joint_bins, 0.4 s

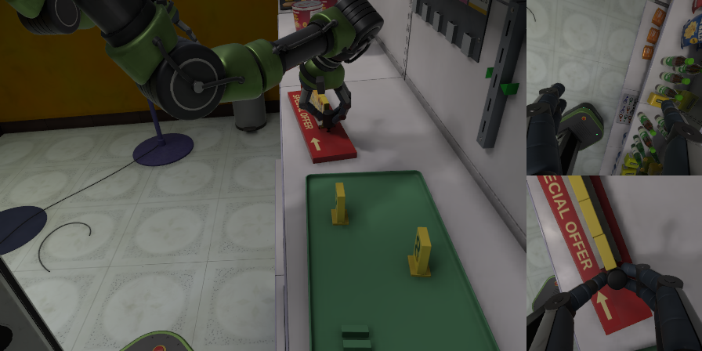R joints 5 21 75 38 -108 48, 619 -185 1028, 29 13 -95, 61 -79 8, 16, tips 0 -16 144, 12 17 146, -12 18 146. L joints 33 29 67 41 -74 106, 640 497 1054, 14 3 -99, 82 -56 10, 126, tips 0 75 145, 12 -74 147, -12 -74 147. Torso joints 841. Base. Camera 7 -724 1438, 50 65 -57, 75 -66 -10

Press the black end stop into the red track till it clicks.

129 127 124 129 132 124 4 128 128 128 128 128 128 128 128 128 128 128 128 128 128 128 255 128 128 128 128 128 128 128 128 128 128 128 128 128
